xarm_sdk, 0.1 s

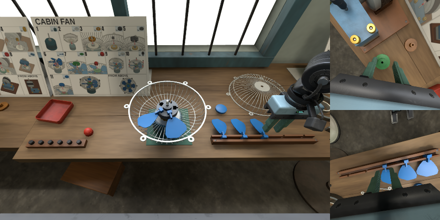R 448 -339 856, -5 0 -100, 1 100 0, 26. L 487 686 842, 18 17 -97, 69 -72 0, 44. Base. Head 0 52. Camera 203 0 1262, 62 0 -79, 0 -100 0
right.set_servo_cartesian([448.2, -339.4, 856.2, 179.9, -3.0, 179.7])
right.set_gripper_position(200)
left.set_servo_cartesian([486.7, 686.0, 842.5, 179.9, -14.1, 43.8])
left.set_gripper_position(341)
base.move(0.0, 0.0, 0.0)
head.move(0.0, 52.0)

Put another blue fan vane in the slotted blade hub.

right.set_servo_cartesian([446.2, -339.3, 837.2, 179.9, -3.0, 180.2])
left.set_servo_cartesian([487.0, 685.9, 842.2, 179.9, -14.1, 43.8])
base.move(-0.1, -0.1, 0.0)
